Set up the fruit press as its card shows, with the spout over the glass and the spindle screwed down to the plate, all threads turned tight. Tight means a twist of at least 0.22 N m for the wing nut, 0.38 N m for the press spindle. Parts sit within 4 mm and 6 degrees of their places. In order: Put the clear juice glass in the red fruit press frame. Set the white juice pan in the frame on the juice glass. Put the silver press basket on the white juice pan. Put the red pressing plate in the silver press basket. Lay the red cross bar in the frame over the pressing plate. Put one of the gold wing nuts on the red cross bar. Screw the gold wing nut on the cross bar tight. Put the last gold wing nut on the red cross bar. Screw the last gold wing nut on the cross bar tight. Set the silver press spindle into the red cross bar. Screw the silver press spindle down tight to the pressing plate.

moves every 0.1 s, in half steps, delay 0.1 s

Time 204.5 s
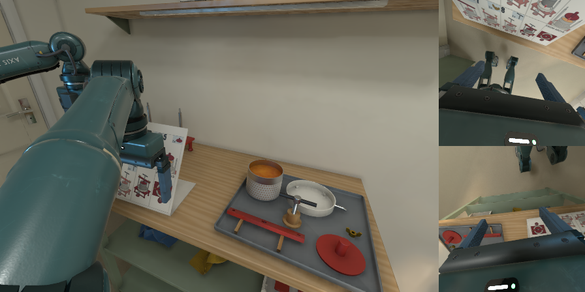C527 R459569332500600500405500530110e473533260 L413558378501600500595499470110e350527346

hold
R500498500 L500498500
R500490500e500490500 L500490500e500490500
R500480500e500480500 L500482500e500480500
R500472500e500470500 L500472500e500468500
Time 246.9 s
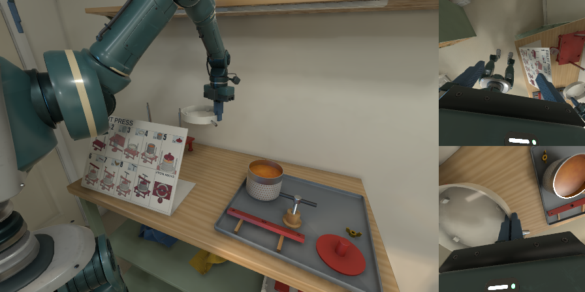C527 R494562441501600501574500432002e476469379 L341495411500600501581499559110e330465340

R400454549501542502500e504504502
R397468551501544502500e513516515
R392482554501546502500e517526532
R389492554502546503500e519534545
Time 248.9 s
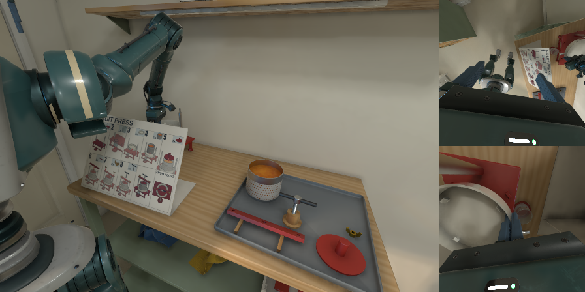C527 R427600472499600499487499401002e458495425 L341495411500600501581499559110e330465340

Re500498500
hold
R500498500502500499500
hold
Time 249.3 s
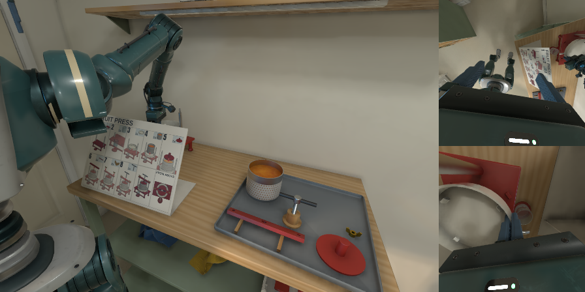C527 R427600472499600499487499401002e458495426 L341495411501600501581499559110e330465340

R500500500503500498500
R501514502
R503530501504498499500
R501538502
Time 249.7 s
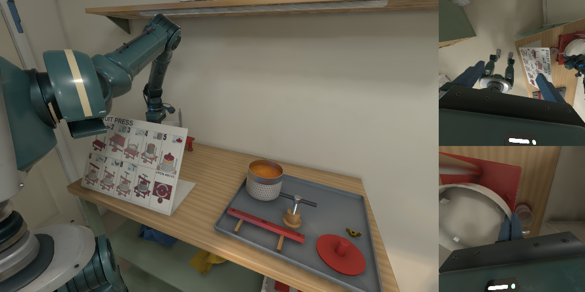C527 R427604472500600500487501401002e456496427 L341495411501600501581499559110e330465340

R500534500
R501528502502500499500
R501522502500500500520
R500512500
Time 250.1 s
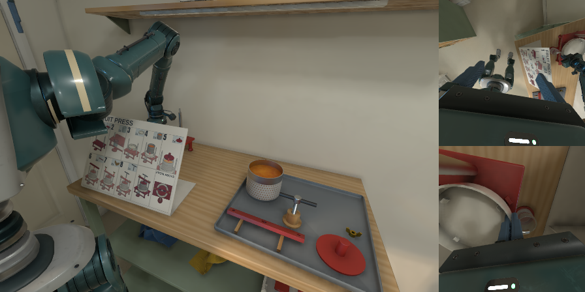C527 R427611472500600500488500401003e455500429 L341495411501600501581499559110e330465340

hold
hold
hold
hold
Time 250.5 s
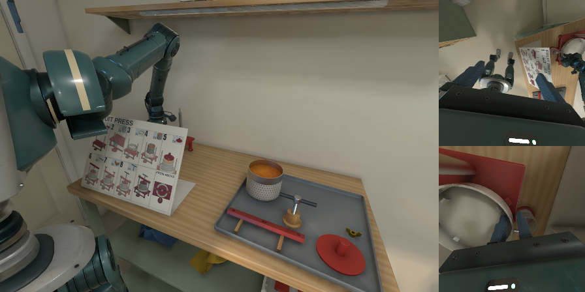C527 R427611472500600501488501401022e455500429 L341495411501600501581499559110e330465340

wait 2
R500476500
R503448498500500500518
R516426492500494500500
R532416483500488500540e551456451
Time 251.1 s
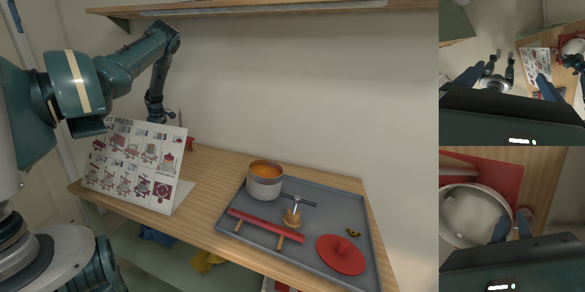C527 R428604472500600501488501401029e458494425 L341495411501600501581499559110e330465340

R549406472500484500537e563454436
R561402466499480498537e564454423
R569406460499476498500
R579414456499474498500
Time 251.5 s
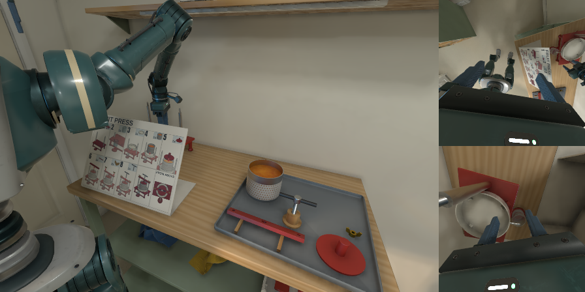C527 R439583466500600502501502400065e471485409 L341495411501600501581499559110e330465341

R592442450499470498500
R604472443499464498500
R609502440497460499500
R611520439499462498500
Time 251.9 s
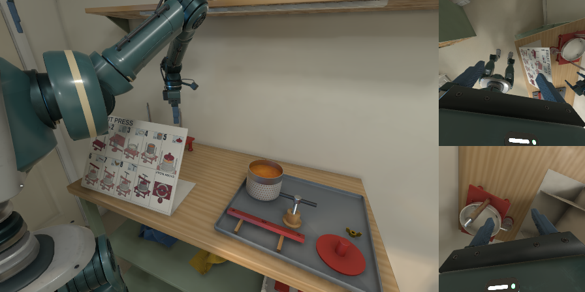C527 R460573455500600502524502403080e482481391 L341495411501600501581499559110e330465341

R611528439499462498500
R612528441499462498500
R610528442499462498500
R609530440499462498500
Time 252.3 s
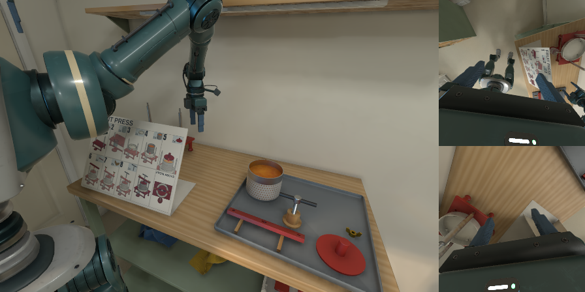C527 R483579442500600502550501413080e489483378 L341495411501600501581499559110e330465341

R609530440500462500500e531526445
R609530440500462500500e529532446
R608530441499462498500e525534451
R609528440499462498500e523536455
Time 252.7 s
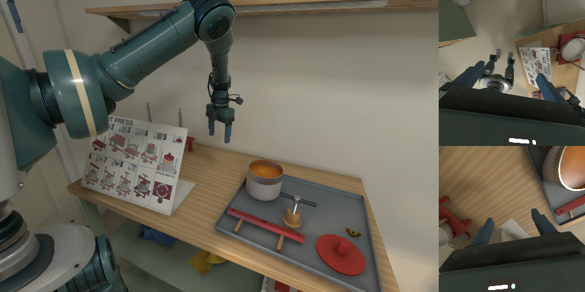C527 R507585429500600502571501430080e495490367 L341495410501600501581499559110e330465340

R608528441499462498500e522540458
R606530440499462498500e521546464
R604528443500464500500e520550469
R599526447500466500500e518548476
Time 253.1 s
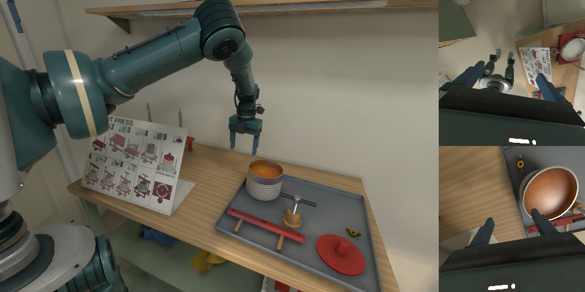C527 R530591416500600501587500451080e500500358 L341495411501600501581499559110e330465340

R577520457501472497500e513540484
R551514472501480497500
R526506485499490498500
hold
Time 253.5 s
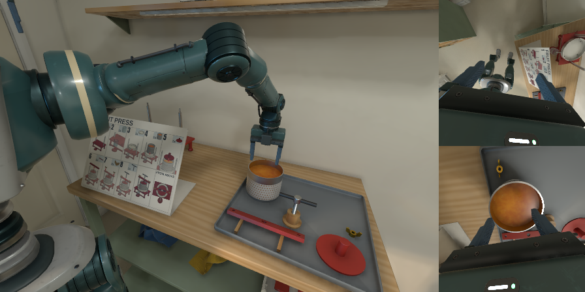C527 R544595408500600502595500467080e502506356 L341495410501600501581499559110e330465340

hold
hold
R502518503
R502534503
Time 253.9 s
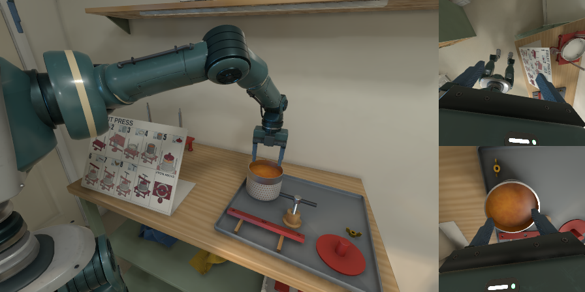C527 R545595408501600501595500468080e502507357 L341495411501600501581499559110e330465341

R501542502
R500538500
R500532500
R500524500500500500525
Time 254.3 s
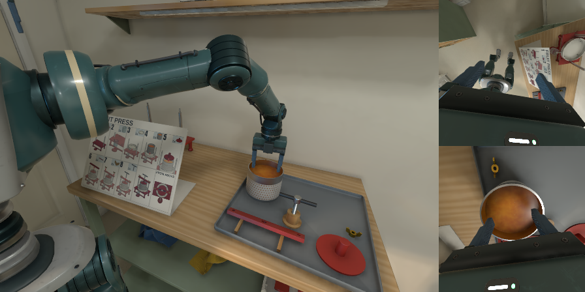C527 R545604408501600501595500468080e503511359 L341495411501600501581499559110e330465341

R500514500
hold
hold
hold
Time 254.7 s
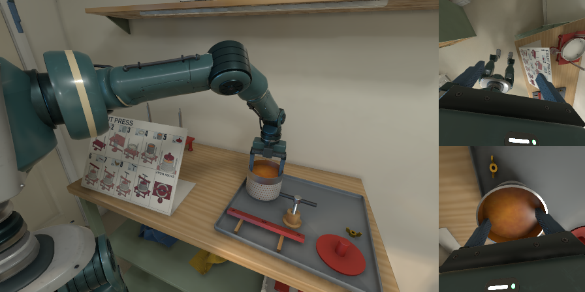C527 R545606408501600501595500468102e503512359 L341495411501600501581499559110e330465340

hold
R500498500500500500505
R500484500
R500468500
R500456500
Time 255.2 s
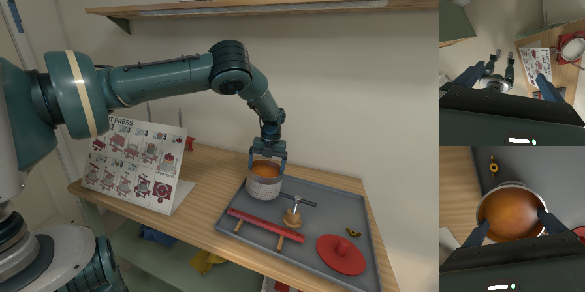C527 R545605408500600501595500468102e503511359 L341495411500600501581499559110e330465340

R499458498
R499472498
hold
hold
